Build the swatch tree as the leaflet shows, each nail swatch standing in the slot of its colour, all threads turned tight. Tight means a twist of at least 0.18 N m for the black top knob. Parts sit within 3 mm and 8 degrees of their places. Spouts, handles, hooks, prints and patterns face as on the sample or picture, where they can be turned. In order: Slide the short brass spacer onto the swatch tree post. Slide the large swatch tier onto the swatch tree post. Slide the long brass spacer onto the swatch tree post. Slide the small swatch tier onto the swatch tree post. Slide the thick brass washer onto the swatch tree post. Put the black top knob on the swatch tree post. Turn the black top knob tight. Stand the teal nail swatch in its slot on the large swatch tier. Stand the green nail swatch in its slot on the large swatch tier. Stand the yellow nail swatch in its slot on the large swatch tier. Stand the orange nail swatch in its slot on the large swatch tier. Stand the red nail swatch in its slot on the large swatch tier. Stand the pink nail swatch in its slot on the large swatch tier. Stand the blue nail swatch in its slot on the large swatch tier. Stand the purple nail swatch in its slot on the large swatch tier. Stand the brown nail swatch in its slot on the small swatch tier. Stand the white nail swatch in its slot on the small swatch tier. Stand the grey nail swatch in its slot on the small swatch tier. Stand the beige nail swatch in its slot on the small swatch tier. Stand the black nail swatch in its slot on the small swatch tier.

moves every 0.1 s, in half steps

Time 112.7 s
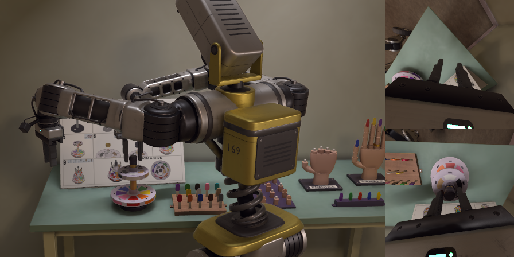C518 R457652638500600500411500454034e524586662 L391657637500600500439500579032e416586572

R500500500500380500500
R500500500500380500500
R500500500500380500500
R500500500500392500500
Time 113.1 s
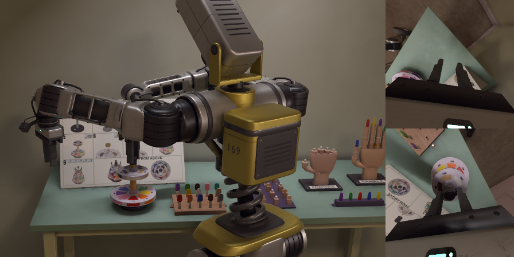C518 R457652638500600500478500402034e524587662 L391657637500600500439500579032e416586572

R500500500500416500500
R500500500500446500484
R500500500500476500500
hold
